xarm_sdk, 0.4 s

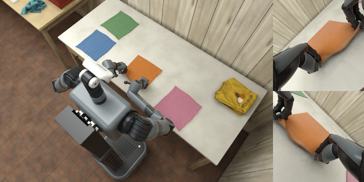R 436 87 828, -1 1 -100, 99 17 -1, 0, tips 17 36 125, 24 52 125, 6 53 126, -13 48 121. L 430 285 827, -1 0 -100, -99 13 1, 0, tips 17 -44 121, 25 -59 125, 6 -61 125, -13 -52 121. Base. Camera -95 -410 2230, 30 32 -90, 66 -75 -4
right.set_servo_cartesian([436.2, 87.0, 828.1, -179.7, -0.5, 99.7])
right.set_gripper_position(0)
right.move_thumb(17.3, 36.0, 124.8)
right.move_index(23.9, 51.7, 125.3)
right.move_middle(5.6, 53.0, 126.2)
right.move_ring(-12.6, 47.7, 121.1)
left.set_servo_cartesian([430.3, 285.0, 827.0, 179.4, -0.2, -97.7])
left.set_gripper_position(2)
left.move_thumb(17.2, -43.6, 121.0)
left.move_index(24.6, -59.5, 125.1)
left.move_middle(5.6, -61.2, 125.4)
left.move_ring(-13.0, -52.4, 121.1)
base.move(0.0, 0.0, 0.0)

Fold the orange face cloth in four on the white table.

right.set_servo_cartesian([442.4, 87.1, 843.9, -179.2, -0.5, 99.7])
right.move_thumb(22.7, 77.7, 102.7)
right.move_index(21.9, 25.9, 112.3)
right.move_middle(5.6, 38.2, 118.1)
right.move_ring(-13.1, 48.3, 121.1)
left.set_servo_cartesian([436.1, 285.3, 842.6, 178.3, 0.2, -97.7])
left.set_gripper_position(0)
left.move_thumb(21.8, -72.1, 104.9)
left.move_index(22.7, -36.9, 114.9)
left.move_middle(5.6, -47.1, 119.0)
left.move_ring(-13.1, -52.3, 121.1)
